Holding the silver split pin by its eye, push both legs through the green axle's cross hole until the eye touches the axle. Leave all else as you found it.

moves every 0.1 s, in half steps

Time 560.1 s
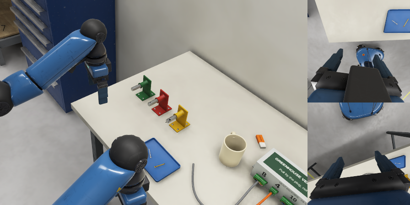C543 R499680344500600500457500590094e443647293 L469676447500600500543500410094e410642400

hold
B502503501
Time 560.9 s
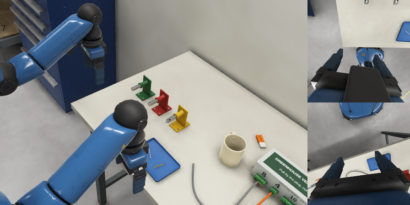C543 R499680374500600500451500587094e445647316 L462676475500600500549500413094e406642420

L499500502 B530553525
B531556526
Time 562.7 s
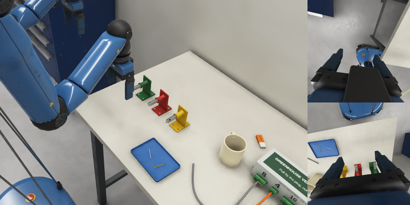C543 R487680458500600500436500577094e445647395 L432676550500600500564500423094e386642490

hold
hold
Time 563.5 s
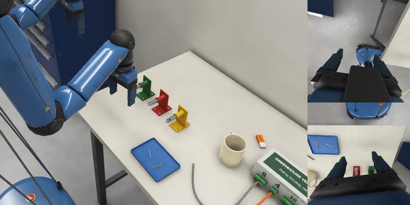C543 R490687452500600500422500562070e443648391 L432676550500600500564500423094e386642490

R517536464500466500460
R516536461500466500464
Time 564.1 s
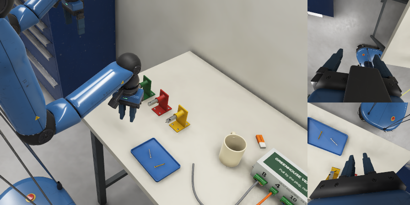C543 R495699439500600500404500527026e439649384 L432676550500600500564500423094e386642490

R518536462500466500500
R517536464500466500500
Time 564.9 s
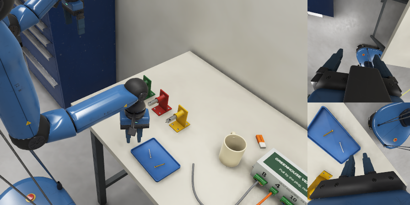C543 R501711426500600500401500487026e436649380 L432676550500600500564500423094e386642490

R501502498500498500500
hold
hold
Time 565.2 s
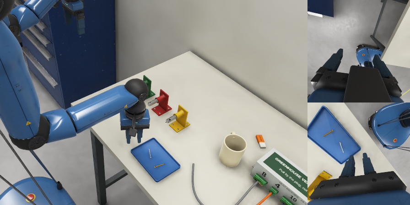C543 R501712426500600500401500487026e436649380 L432676550500600500564500423094e386642490

R513502490
R527508481500498500500
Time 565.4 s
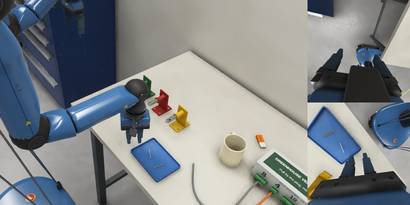C543 R502712425500600500401500487026e436649380 L432676550500600500564500423094e386642490

R540512471
R549514464500498500500
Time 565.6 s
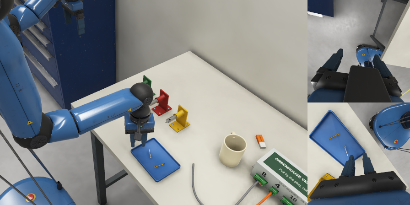C543 R506713422499600500401499486026e438649381 L432676550500600500564500423094e386642490

R550516462
R544518466
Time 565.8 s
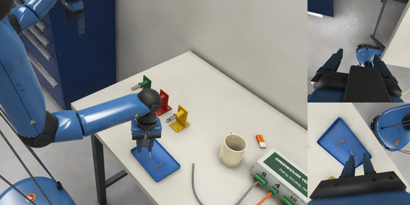C543 R512715418499600500401499485026e441649382 L432676550500600500564500423094e386642490

R534516475499498497500
R522512483
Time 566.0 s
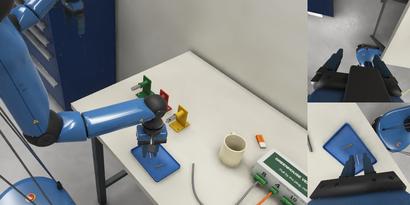C543 R515717415499600500401499485026e444649383 L432676550500600500564500423094e386642490

R510506491
hold
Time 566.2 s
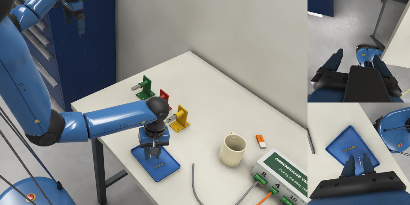C543 R517718414500600500401500484026e444649383 L432676550500600500564500423094e386642490

hold
hold
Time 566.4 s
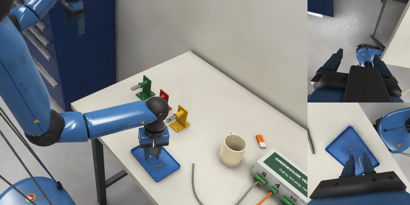C543 R517718414500600500401500484026e444649383 L432676550500600500564500423094e386642490

R502512501
R502522501
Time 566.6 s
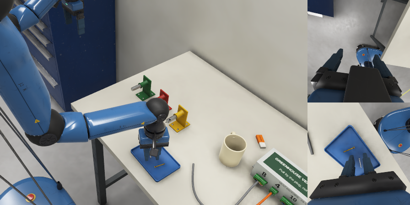C543 R517720414500600500401500484026e445649383 L432676550500600500564500423094e386642490

R502520501
R500516500
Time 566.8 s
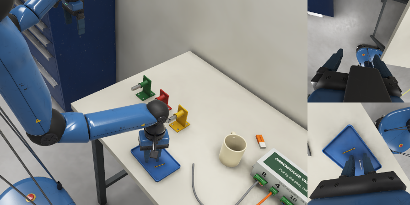C543 R518722414500600500401500484026e445649383 L432676550500600500564500423094e386642490

R500512500
R500508500
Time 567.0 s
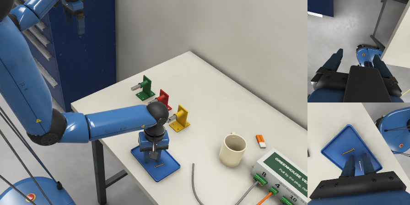C543 R518723414500600500401500484026e445649383 L432676550500600500564500423094e386642490

hold
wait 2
R499498502
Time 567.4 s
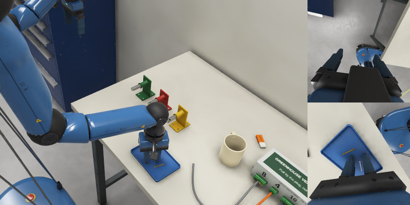C543 R518724414500600500401500484026e446648383 L432676550500600500564500423094e386642490

R499500502
hold
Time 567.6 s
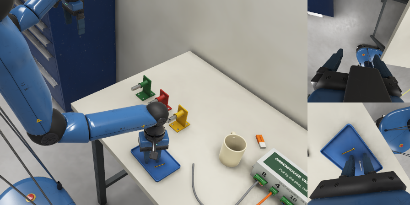C543 R518724414500600500401500484026e445649383 L432676550500600500564500423094e386642490

hold
R500500500500498500474
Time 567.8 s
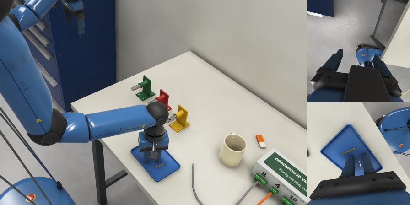C543 R518724414500600500401500484026e446648383 L432676550500600500564500423094e386642490

hold
hold
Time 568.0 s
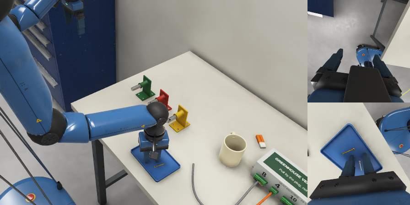C543 R518724414500600500401500484026e446648383 L432676550500600500564500423094e386642490

hold
hold
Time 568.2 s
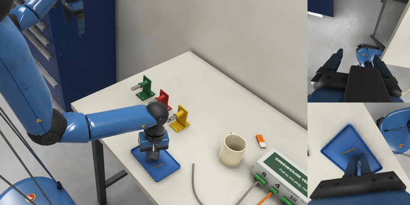C543 R518724414500600500401500484008e446648383 L432676550500600500564500423094e386642490

hold
hold
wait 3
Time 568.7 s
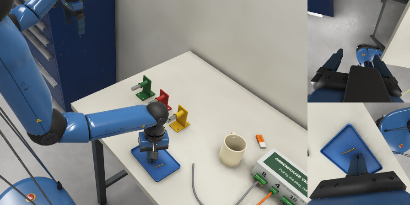C543 R518724414500600500401500484004e446648383 L432676550500600500564500423094e386642490

R500478500 L514502493501506498500
R499456502 L530502484502514494500
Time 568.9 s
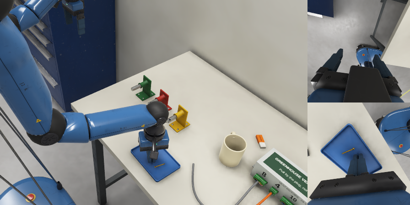C543 R518722414500600500401500484004e445649383 L434676550501600500563500422094e387642489

R496446509496492494500 L543504475503522493500
R493448517492484488500 L554504468502528490500
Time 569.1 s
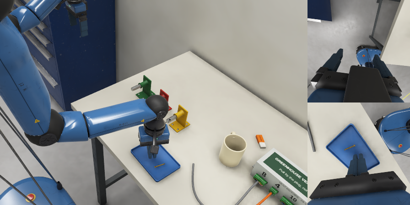C543 R517716415502600499402502481004e444649383 L438676547503600501556499417094e387642488

R490462524488480482500 L561506467503532488500
R488478530485476479500 L564506466504532486500
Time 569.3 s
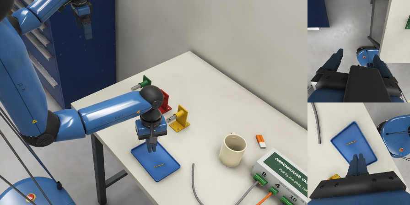C543 R516711418509599495404508473004e441649382 L445677543508600501545498411094e388642487

R488488530486474477500 L565506464504532486500
R491488531488474478500 L567506465503532488500
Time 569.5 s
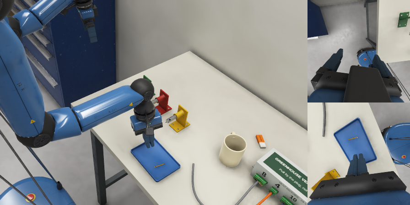C543 R515710421519598490408514463004e438649382 L452678539513599501534497406094e389643485

R489488532488476478500 L565506464505532489500
R489486532486476477500 L565506462505532487500
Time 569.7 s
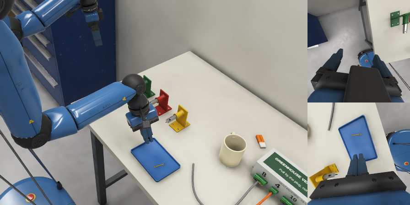C543 R514709424526596488412518456004e436649381 L458678536516599501525497403094e391642484

R489486532486474477500 L565506462504532486500
R489486532487474479500 L565506464504532486500
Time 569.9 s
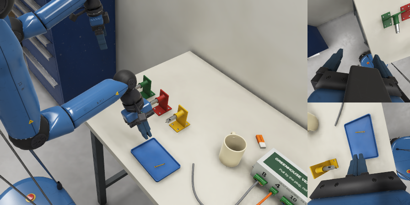C543 R513707429538591485420524444004e435649380 L467679530522598500509498400094e393642483

R489486532487474479500 L565504464504532486500
R490486535486476477500 L565506464503532488500
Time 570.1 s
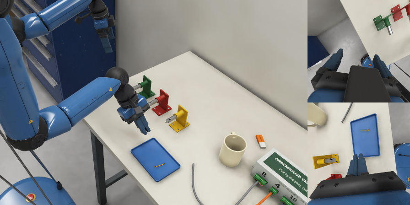C543 R512705432547587484428527435004e434649379 L474680526527596498496499400094e395641482

R488486534486476477500 L565506462503532488500
R488484534488474478500 L565504462504532486500
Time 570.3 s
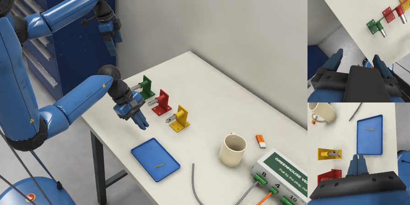C543 R510703436556582484437529428004e434649379 L481681522530595496484501401094e398640482

R488484534488474478500 L564504461504532486500
R488486534485474479500 L564504461504532486500
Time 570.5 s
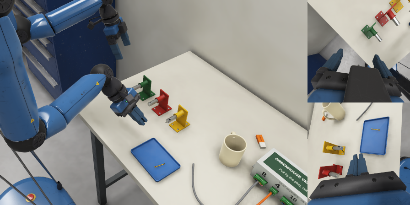C543 R509702440564576486448530420004e433649378 L489682518534594493472503404094e400639482

R488484534485476479500 L563504463505534487500
R489484537488476478500 L563506463505534489500
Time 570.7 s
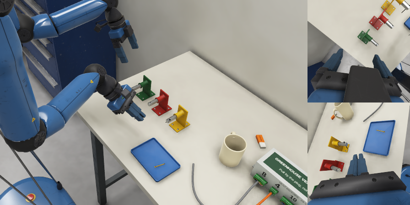C543 R508700444571569488458529414004e434649378 L496682513538592490460506409094e404638482

R487484538488474478500 L565506464503532488500
R487484536486474477500 L564504461504532486500
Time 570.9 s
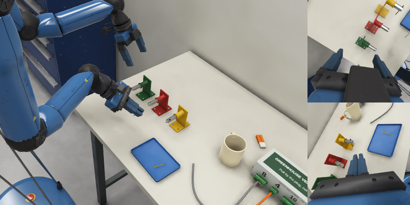C543 R506698448578562492469527409004e434649378 L503683509540591486449509415094e408635482

R487484536486474477500 L562504461504532486500
R485484535485474479500 L562504461503530488500
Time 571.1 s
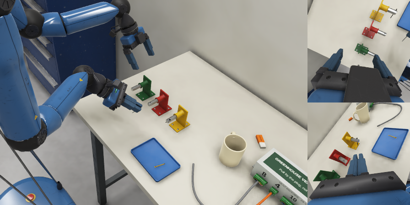C543 R505696452584555497481524405004e434649379 L510684505542589482439513422094e412633482

R485484537487474479500 L558504464503528488500
R487484538488476478500 L552504469505526489500
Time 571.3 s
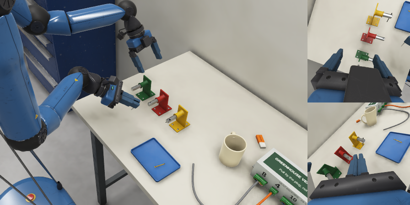C543 R503695456588548503492520402004e434649379 L517684500544587478431517429094e417629483

R486484540486476477500 L538502477503520493500
R484482539486474477500 L526500485502514494500
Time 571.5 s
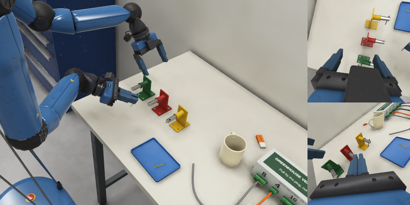C543 R502693461591540508503514401004e434649380 L521685497545586475426520436094e421626483

R484482539488474478500 L511500494
R483484536487474479500
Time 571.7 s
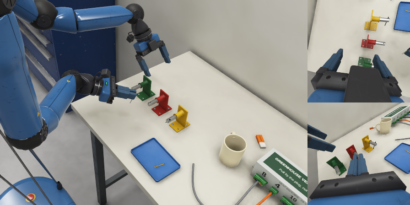C543 R500691465593533516514508401004e434649380 L523685497545586474424521438094e422625483

R482484538485474479500 L500498500
R482484538486474477500 L500498500
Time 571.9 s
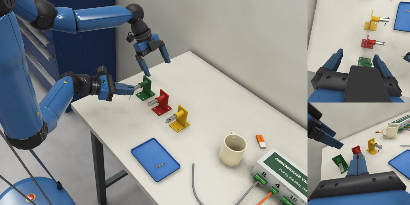C543 R498689469594526523524501403004e434649380 L523685497545586475425521438094e422625483

R481484540488474478500
R481484540486476477500
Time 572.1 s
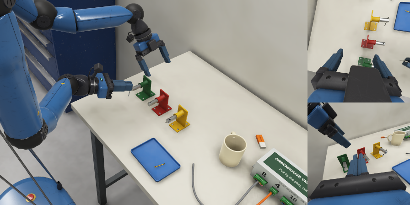C543 R496687474593519531533493406004e434649381 L523685496545586475425521438094e422625483

R482484538486476477500
R482484538488474478500
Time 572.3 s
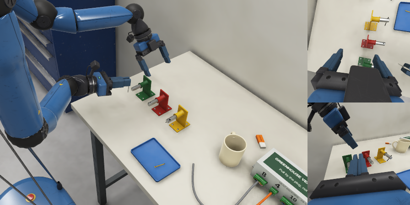C543 R495686477592514537539487409004e434649381 L523685497545586475425521438094e422625483

R479484539487474479500
R480486537485474479500
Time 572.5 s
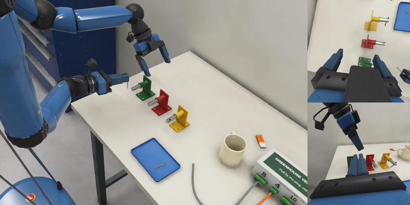C543 R492684483588508547548477415004e434649381 L523685497545586475425521438094e422625483

R481486535487476479500
R483488532489478480500
